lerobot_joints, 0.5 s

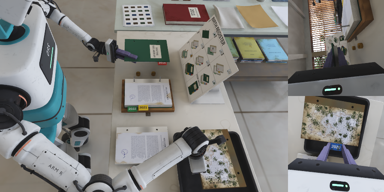R joints 61 40 -51 71 -123 86 27, 620 -345 872, 25 -2 -97, -11 -99 -1, 48. L joints -12 65 -32 109 -129 -28 -93, 471 241 896, 84 -55 -1, -1 0 -100, 16. Torso joints 370. Base. Camera 346 -534 1656, 14 56 -81, 98 -18 5
{"right_j1.pos": 60.5, "right_j2.pos": 40.2, "right_j3.pos": -51.1, "right_j4.pos": 70.9, "right_j5.pos": -123.5, "right_j6.pos": 86.1, "right_j7.pos": 27.1, "right_grip.pos": 37, "left_j1.pos": -12.4, "left_j2.pos": 65.3, "left_j3.pos": -31.8, "left_j4.pos": 109.0, "left_j5.pos": -129.2, "left_j6.pos": -28.4, "left_j7.pos": -92.8, "left_grip.pos": 12, "t1.pos": 370.4, "forward.pos": 0.0, "left.pos": 0.0, "turn_left.pos": 0.0}

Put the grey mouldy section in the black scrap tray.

{"right_j1.pos": 59.4, "right_j2.pos": 40.6, "right_j3.pos": -51.1, "right_j4.pos": 69.4, "right_j5.pos": -124.2, "right_j6.pos": 83.5, "right_j7.pos": 27.0, "right_grip.pos": 29, "left_j1.pos": -12.5, "left_j2.pos": 65.1, "left_j3.pos": -31.7, "left_j4.pos": 108.9, "left_j5.pos": -129.5, "left_j6.pos": -28.9, "left_j7.pos": -93.4, "left_grip.pos": 0, "t1.pos": 370.6, "forward.pos": 0.0, "left.pos": 0.0, "turn_left.pos": 0.0}
